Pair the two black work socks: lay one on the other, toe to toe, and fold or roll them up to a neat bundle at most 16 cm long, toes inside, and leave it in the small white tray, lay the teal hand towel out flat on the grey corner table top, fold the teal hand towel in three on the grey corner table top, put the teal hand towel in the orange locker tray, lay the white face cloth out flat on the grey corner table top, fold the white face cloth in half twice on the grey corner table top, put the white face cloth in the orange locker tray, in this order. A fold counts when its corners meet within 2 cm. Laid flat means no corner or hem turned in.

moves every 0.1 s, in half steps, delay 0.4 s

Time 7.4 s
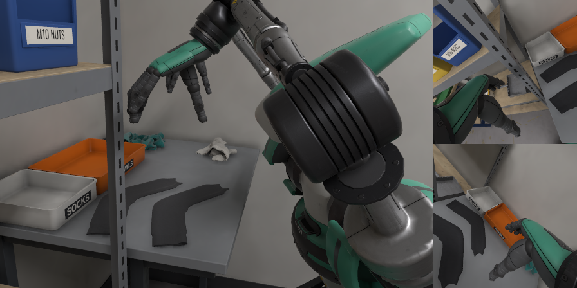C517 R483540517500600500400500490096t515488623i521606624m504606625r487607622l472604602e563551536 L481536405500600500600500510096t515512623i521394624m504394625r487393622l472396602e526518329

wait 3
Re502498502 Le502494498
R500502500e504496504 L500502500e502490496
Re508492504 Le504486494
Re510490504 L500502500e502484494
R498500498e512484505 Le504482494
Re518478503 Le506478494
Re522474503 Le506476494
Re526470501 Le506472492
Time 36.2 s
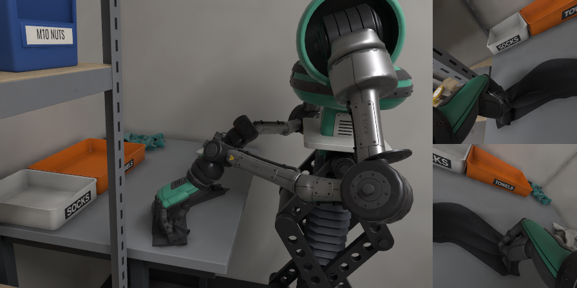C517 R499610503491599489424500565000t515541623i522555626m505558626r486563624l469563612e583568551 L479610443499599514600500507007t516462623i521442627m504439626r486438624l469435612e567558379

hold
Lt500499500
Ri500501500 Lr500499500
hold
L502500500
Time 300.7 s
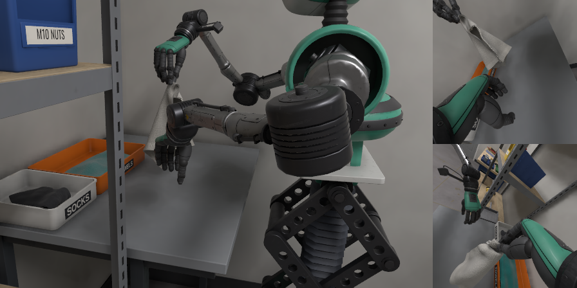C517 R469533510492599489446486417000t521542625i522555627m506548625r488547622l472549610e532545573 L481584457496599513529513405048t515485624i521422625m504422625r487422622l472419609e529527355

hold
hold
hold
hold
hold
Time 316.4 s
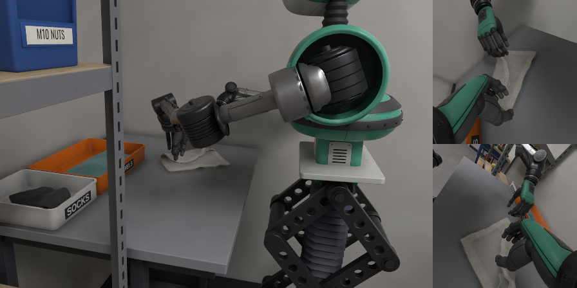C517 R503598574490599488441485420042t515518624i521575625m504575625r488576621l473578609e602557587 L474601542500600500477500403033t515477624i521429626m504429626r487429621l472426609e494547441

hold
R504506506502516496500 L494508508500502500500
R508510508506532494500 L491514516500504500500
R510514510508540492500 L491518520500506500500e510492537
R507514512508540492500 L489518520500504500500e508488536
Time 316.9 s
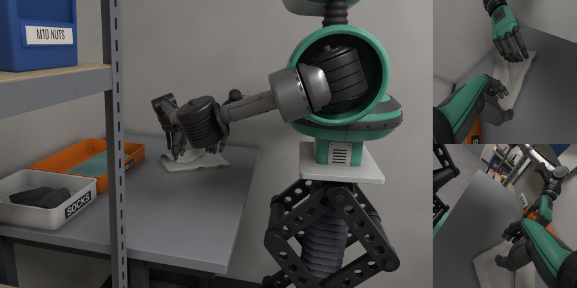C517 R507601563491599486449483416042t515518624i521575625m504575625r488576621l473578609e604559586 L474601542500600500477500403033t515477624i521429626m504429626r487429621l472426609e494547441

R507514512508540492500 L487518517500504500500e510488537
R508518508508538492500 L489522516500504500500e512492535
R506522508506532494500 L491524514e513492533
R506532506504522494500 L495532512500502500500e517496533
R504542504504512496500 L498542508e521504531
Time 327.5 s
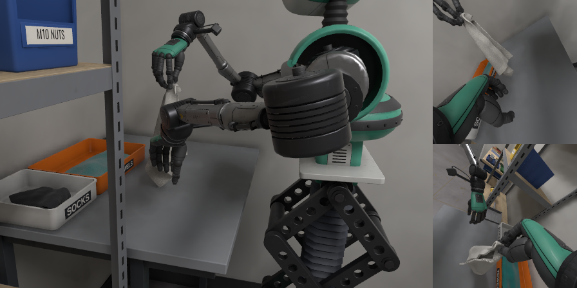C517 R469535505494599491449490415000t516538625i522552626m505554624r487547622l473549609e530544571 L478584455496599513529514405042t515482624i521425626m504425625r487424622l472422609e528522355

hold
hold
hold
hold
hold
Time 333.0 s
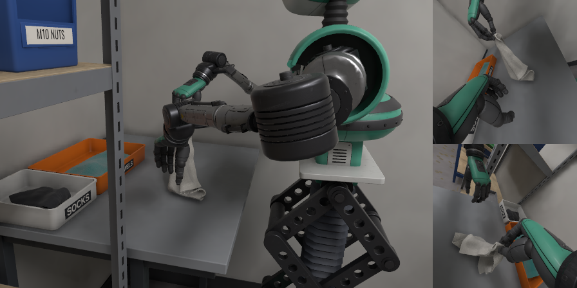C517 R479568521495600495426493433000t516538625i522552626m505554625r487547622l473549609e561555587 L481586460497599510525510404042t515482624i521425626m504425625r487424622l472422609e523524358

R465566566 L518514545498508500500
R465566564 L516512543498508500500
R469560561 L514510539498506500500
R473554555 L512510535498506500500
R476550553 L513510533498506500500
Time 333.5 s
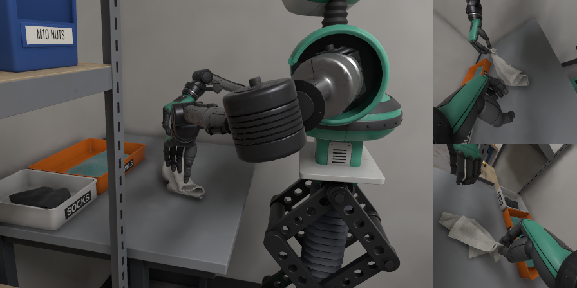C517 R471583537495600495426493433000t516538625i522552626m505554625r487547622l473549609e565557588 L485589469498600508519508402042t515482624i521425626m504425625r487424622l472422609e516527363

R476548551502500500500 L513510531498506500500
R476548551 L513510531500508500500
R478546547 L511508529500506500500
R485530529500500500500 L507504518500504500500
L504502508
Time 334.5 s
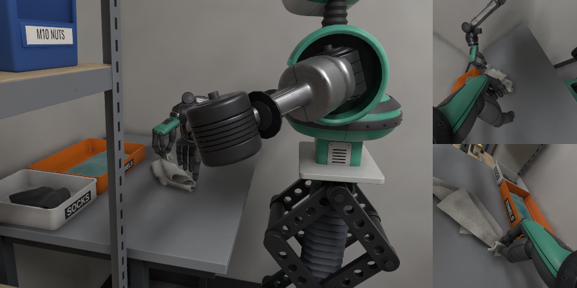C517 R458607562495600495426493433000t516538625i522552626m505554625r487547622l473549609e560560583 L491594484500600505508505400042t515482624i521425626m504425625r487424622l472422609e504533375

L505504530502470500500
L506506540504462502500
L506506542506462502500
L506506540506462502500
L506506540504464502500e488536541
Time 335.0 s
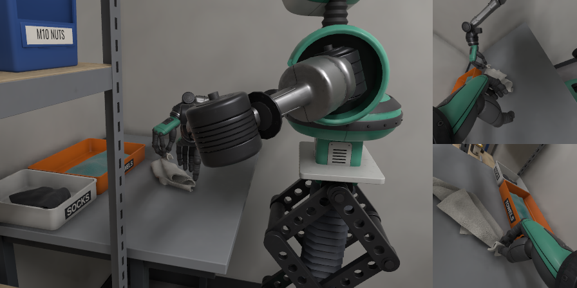C517 R458606561495600496426493433000t516538625i522552626m505554625r487547622l473549609e560560583 L491594485500600505512505401043t515482624i521424626m504424625r487423622l472421609e504534376

L504506540504464504500e488538549
L504508542504462504500e489542556
L504510544504462504500
L502510546504462504500
L502512548504462504500
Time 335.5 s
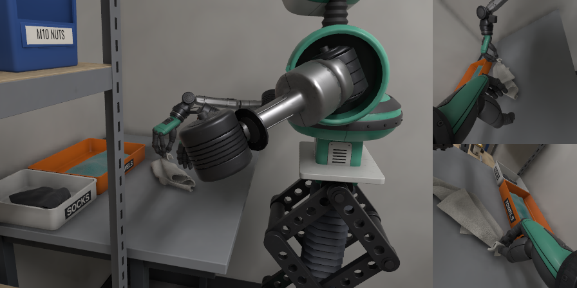C517 R458606562495600496426493433000t516538625i522552626m505554625r487547622l473549609e560560583 L493596495497600508543508410047t515485624i521422626m504422625r487421622l472419609e501543384

L502512548504464504500
L502512546502464504500
L502514546502464504500
L502514546502462504500
L502512544502466504500e512524579
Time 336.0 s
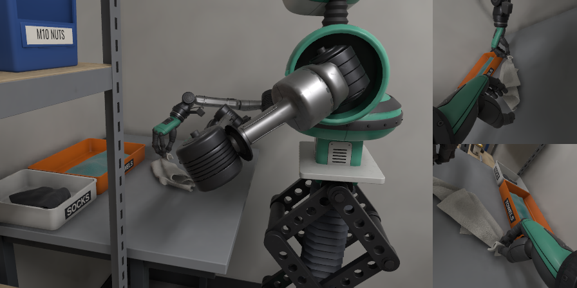C517 R458606562495600496426493433000t516538625i522552626m505554625r487547622l473549609e560560583 L493598507491599509569513429047t514485624i521422626m504422625r487421622l472419609e499554400

L501506528502478504500e506512550
L501502512
hold
R500498498
hold
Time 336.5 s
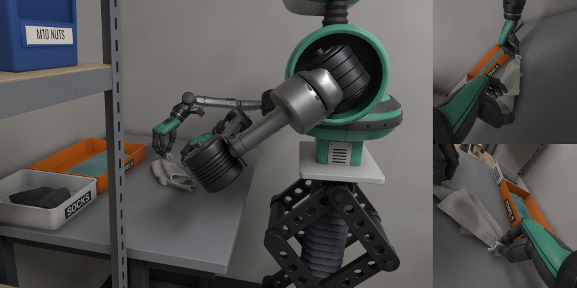C517 R458606562495600496426493433000t516538625i522552626m505554625r487547622l473549609e560560583 L493602519486599507588516455047t515485624i521422626m504422625r487421622l472419609e502563420

hold
L481524519502492504500
L464546536504486508500
L468550533504488508500
L481536517
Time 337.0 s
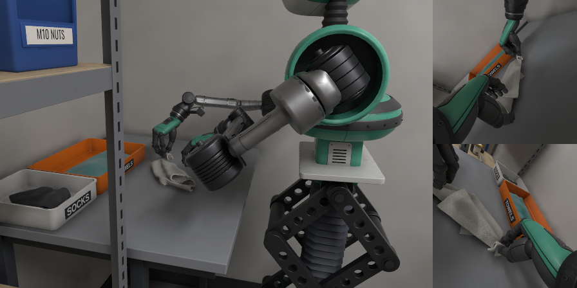C517 R458606561494600496426493433000t516538625i522552626m505554625r487547622l473549609e560560583 L493602520484598507589517458047t515485624i521422626m504422625r487421622l472419609e502564422

L492528506
L496524502
L498516502
hold
Lt501500500
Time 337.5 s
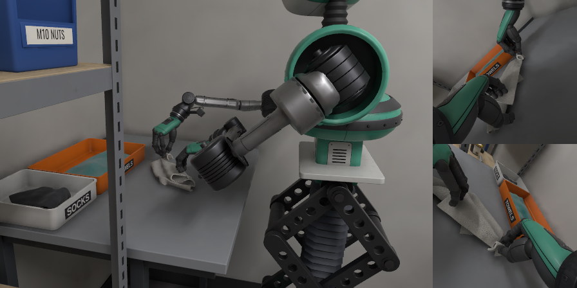C517 R458606562495600496426493433000t516538625i522552626m505554625r487547622l473549609e560560583 L488610526480598507591522465047t515485624i521422626m504422625r487421622l472419609e505566428

hold
Lt501497500i500503500m500502500r500503500l500503500
L498504500502498504500t501495500i500505500m500504500r500505500l500505500
L496504502502496506500i500505500m500504500r500505500l500505500
L494504504502494508500t501496500i500506500m500504500r500505500l500505500
L494504504504494508500t501496500i500506500m500504500r500505500l500505500
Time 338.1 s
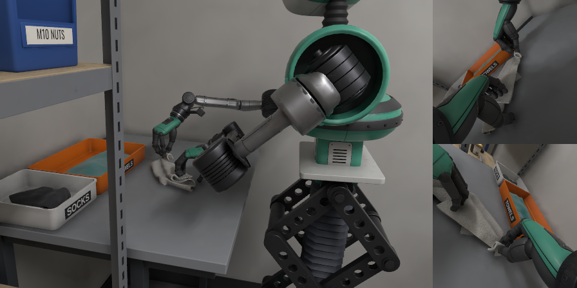C517 R458606562494600496426493433000t516538625i522552626m505554625r487547622l473549609e560560583 L487613526480598508591522465047t514485624i521422626m504422625r487421622l472419609e506567428

L494504504504494510500i500506500m500504501r500505500l500505500e502498508
L494504502503494512500t501497501i500506500m500504501r500505500l500505500
L494504502503494512500t500497501i500506500m500505500r500505500l500505500
L496506502503494514500t500497501i500506500m500506500r500505500l500505500
L494506502503494516500t500495500i500506500m500506500r500505500l501505500
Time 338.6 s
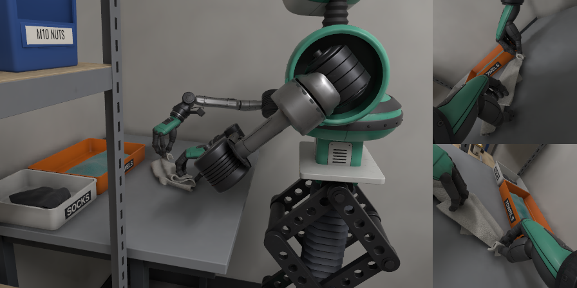C517 R458606562494600496426493433000t516538625i522552626m505554625r487547622l473549609e560560583 L486614527473596509591528469032t515477624i521432626m504429625r487430622l472428609e506568430

L494506502505494520500t500495500i500506500m500506500r500505500l501505500
L496506502505494524500t500496500i500506500m500506500r500505500l500505500
L498506502507494528500t500496500i500507499m500506499r500505500l500505500
L498506500509494532500t500497500i500507499m500506499r500505500l500505500
L498506500508494534500t500497500i500506499m500506499r500505500l500505500e511506521
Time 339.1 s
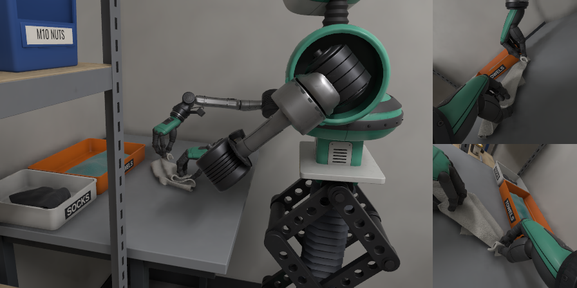C517 R458606562494600496426493433000t516538625i522552626m505554625r487547622l473549609e560560583 L484614528461591511588541475015t515470624i521442626m504437626r487438622l473437609e508568432

L500504500505496524500t500497500i500505499m500505500r500505500l500505500
Lt500497500m500505500r500506500l500505500
L498502500t500501500m500505500r500506500l500505500
Lm500506500r500505500l500505500
L498502500500500500500t500498500i499502499m500502499
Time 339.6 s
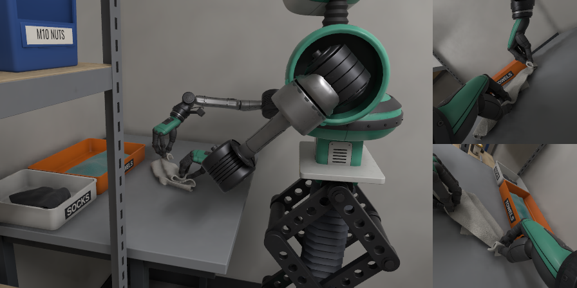C517 R458606562494600496426493433000t516538625i522552626m505554625r487547622l473549609e560560583 L483614528440579514577562482002t515464624i522449626m504445625r487446622l472444609e510570435

Lt501484495i498508497m500504497
Lt503471488i498516493m501508495
Lt505463480i497522489m501511493
L500502498m501511494
Lt507464481
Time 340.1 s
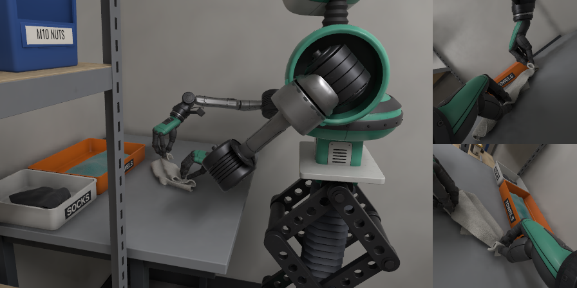C517 R458606562494600496426493433000t516538625i522552626m505554625r487547622l473549609e560560583 L483614529438577515575563482001t515464624i522449626m504448626r487452622l472451609e511570436

Li498522489
Lt505464481m502511494
L500498500i497523489
L498486500498500496500
L496472500498500492500t506464481
L494460500499502486500m503511495
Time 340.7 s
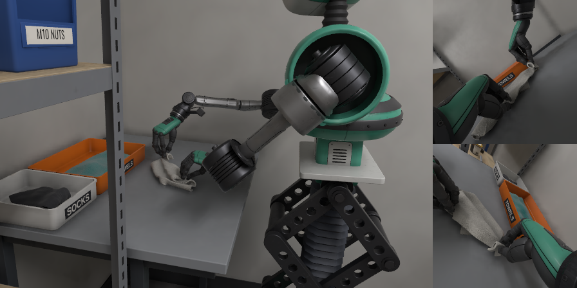C517 R458606562494600496426493433000t516538625i522552626m505554625r487547622l473549609e560560583 L483614528438577514575563482000t514461624i521449626m502449625r487453622l472451609e511570436

L494458500497504482500
L494454498493508478500
L496454498493512478500t505464480e473476479
L498468500497508486500i497523488
hold
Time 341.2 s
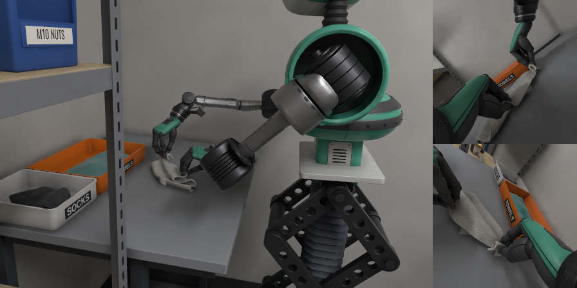C517 R458606562495600496426493433000t516538625i522552626m505554625r487547622l473549609e560560583 L482610528443581514579559481000t515461624i521450626m502451625r487453622l472451609e509569435

hold
L500500500500500500500
hold
R500494500 L498496498
R500478498500498500500 L498484496498504496500
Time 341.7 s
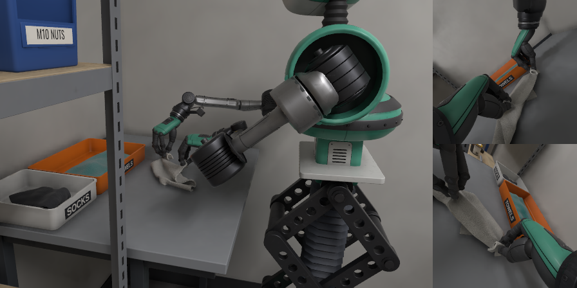C517 R458606562495600496426493433000t516538625i522552626m505554625r487547622l473549609e560560583 L482602528455588514584547474000t515460624i522449626m502452625r487453622l472451609e504565431

R502460498500496500500 L496474494496506492500
R502450498500494500500 L494468492496508490500
R502450498500494500500 L492466492496508490500
R500450496500494500500 L488464491496508490500
R500448494500494500500 L486460489496510490500
R498442492502490502500 L479452483494512492500e475468473
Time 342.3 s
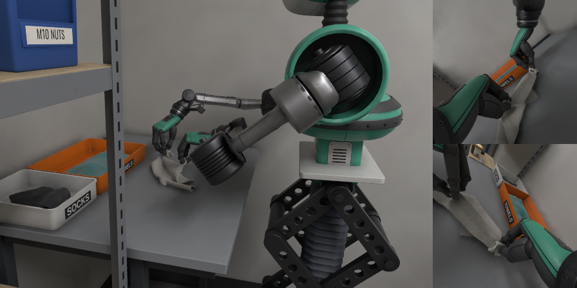C517 R458602561495600495427493432000t516538625i522552626m505554625r487547622l473549609e560559584 L481599527458590513585544472000t515460624i522449626m502452625r487453622l472451609e503564430

R498440490504486504500 L471442479492516494500e470460467
R498438490506486506500 L465438476492518494500e472458463
R498440490504486506500 L465438476492520494500
R496438490504486506500 L465438476492518494500
R497440488504486504500 L465440476492518494500
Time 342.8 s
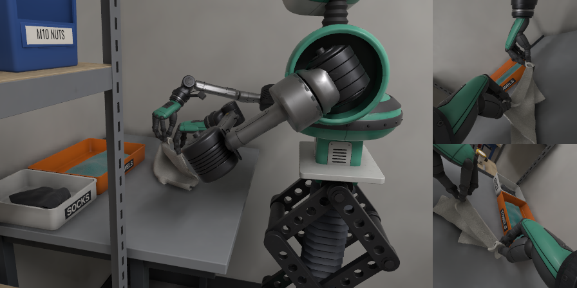C517 R459589560494600496431493428000t516538625i522552626m505554625r487547622l473549609e558555586 L479590525467593513586536463000t515460624i522449626m502452625r487453622l472451609e499559424

R499440486506486504500 L459440476494520496500
R499442484506486506500 L457440478494522498500
R499442484506484506500 L455440476494520500500e485456467
R499442484504484506500 L453440476494520500500e487454469
R499442484504484504500 L451442478494520500500
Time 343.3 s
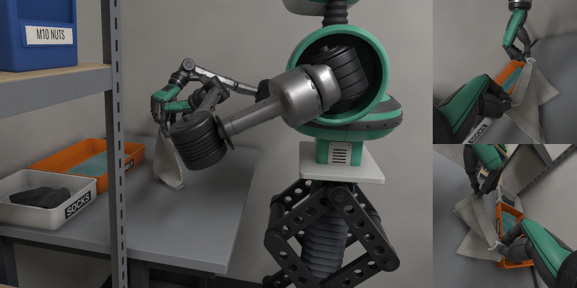C517 R458574558489599499441493420001t516538625i522552626m505554625r487547622l473549609e554551587 L470574519473596511580529447000t515460624i522449626m502452625r487453622l472451609e493549415

R497444482506486506500 L451444480496522500500
R495450484506486506500 L453450482496520502500
R495458486506486508500 L455458484496518504500
R493464488508488508500 L457464488496518504500
R492472490508490508500 L460470492498516504500
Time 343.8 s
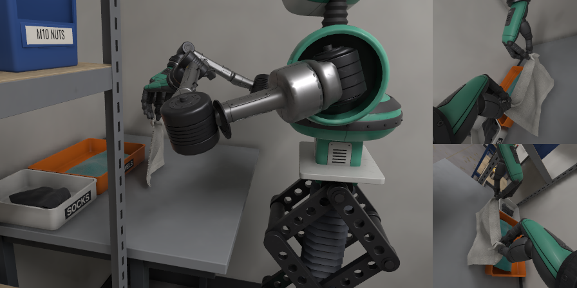C517 R457559554484599502453494412000t516538625i522552626m505554625r487547622l473549609e548546586 L458560513476596511569525432000t515460624i522449626m502452625r487453622l472451609e490539407

R494482494 L476482495
hold
hold
R502500502
hold
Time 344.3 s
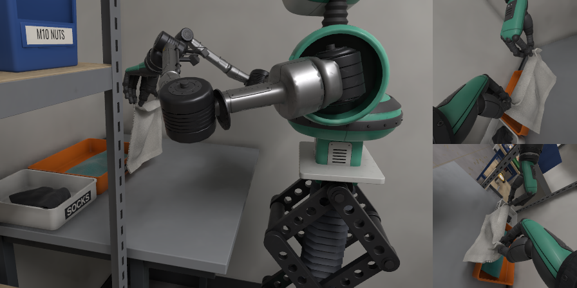C517 R455549550476597506463497407000t517538625i522552626m505554625r487547622l473549609e543542584 L446549510475596512556524421000t515460624i522449626m502452625r487453622l472451609e489532404

hold
hold
hold
L500498500
hold
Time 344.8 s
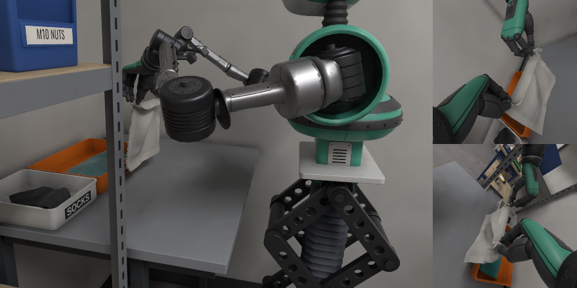C517 R455548550476597506464497407000t517538625i522553626m505554625r487547622l473549609e543542585 L446549510475596512556524421000t515460624i522449626m502452625r487453622l472451609e489532404

hold
hold
hold
hold
hold
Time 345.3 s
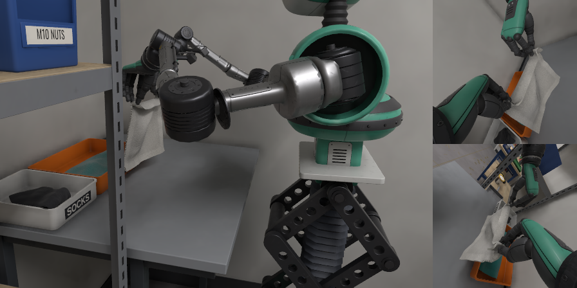C517 R455548550476597506464497407000t516538625i522553626m505554625r487547622l473549609e543542585 L445549510475596512556524421000t515460624i522449626m502452625r487453622l472451609e489532404

hold
hold
hold
hold
hold
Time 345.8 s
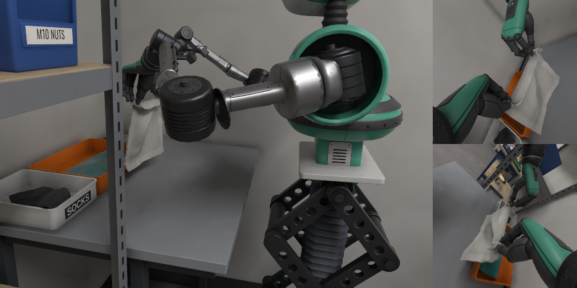C517 R455548550476597506464497407000t516538625i522553626m505554625r487547622l473549609e543542585 L445548510475596512556524421000t515460624i522449626m502452625r487453622l472451609e489532404

hold
hold
hold
hold
hold
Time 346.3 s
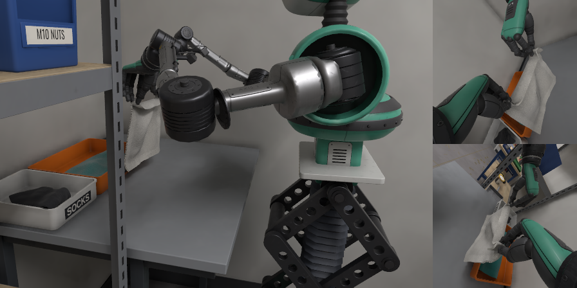C517 R455548550476597506464497407000t517538625i522553626m505554625r487547622l473549609e543542585 L445548510475596512556524421000t515460624i522449626m502452625r487453622l472451609e489532404

hold
hold
hold
hold
hold
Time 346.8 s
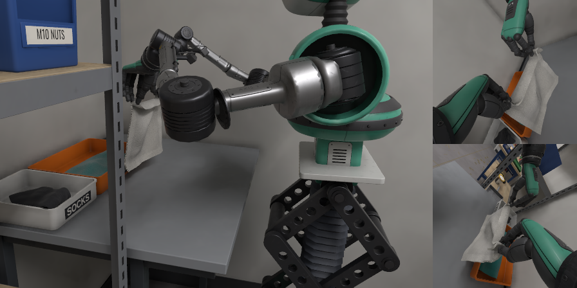C517 R455548550476597506464497407000t516538625i522553626m505554625r487547622l473549609e543542585 L445548510475596512556524421000t515460624i522449626m502452625r487453622l472451609e489532404

hold
hold
hold
hold
hold
